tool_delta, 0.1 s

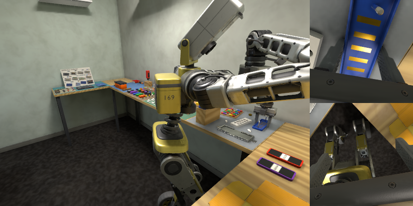R 368 188 580, 0 100 0, 6 0 -100, 110. L 686 484 894, 0 100 0, 63 0 -77, 56. Base. Camera 498, -1 33 94, 100 4 0

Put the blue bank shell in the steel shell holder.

R500500500 L500500490500500500496 B500500500
